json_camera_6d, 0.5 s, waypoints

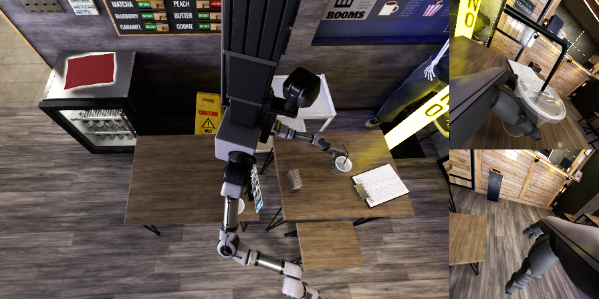R 407 686 1161, 11 31 95, 86 45 -25, 96, tips 15 -12 123, 26 105 124, 5 106 125, -16 106 122, -40 102 103. L 753 104 1516, 19 98 -6, -98 18 -11, 77, tips 15 7 125, 24 -86 125, 5 -85 125, -14 -82 122, -35 -80 109. Base. Camera 2200, 2 -45 -90
{"right": {"position": [0.407, 0.686, 1.161], "rotation": [0.501, -0.838, 0.215, 0.858, 0.450, -0.246], "gripper": 0.096, "thumb": [0.015, -0.012, 0.123], "index": [0.026, 0.105, 0.124], "middle": [0.005, 0.106, 0.125], "ring": [-0.016, 0.106, 0.122], "little": [-0.040, 0.102, 0.103]}, "left": {"position": [0.753, 0.104, 1.516], "rotation": [0.098, -0.078, -0.992, -0.977, 0.182, -0.111], "gripper": 0.077, "thumb": [0.015, 0.007, 0.125], "index": [0.024, -0.086, 0.125], "middle": [0.005, -0.085, 0.125], "ring": [-0.014, -0.082, 0.122], "little": [-0.035, -0.080, 0.109]}, "base": [0.000, 0.000, 0.000]}

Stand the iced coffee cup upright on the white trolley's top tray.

{"right": {"position": [0.407, 0.686, 1.161], "rotation": [0.500, -0.839, 0.216, 0.859, 0.449, -0.246], "gripper": 0.096, "thumb": [0.015, -0.012, 0.123], "index": [0.026, 0.105, 0.124], "middle": [0.005, 0.106, 0.125], "ring": [-0.016, 0.106, 0.122], "little": [-0.040, 0.102, 0.103]}, "left": {"position": [0.755, 0.060, 1.428], "rotation": [0.099, -0.089, -0.991, -0.977, 0.181, -0.114], "gripper": 0.062, "thumb": [0.015, -0.004, 0.127], "index": [0.024, -0.080, 0.125], "middle": [0.005, -0.081, 0.125], "ring": [-0.014, -0.079, 0.122], "little": [-0.035, -0.081, 0.109]}, "base": [0.000, 0.000, 0.000]}
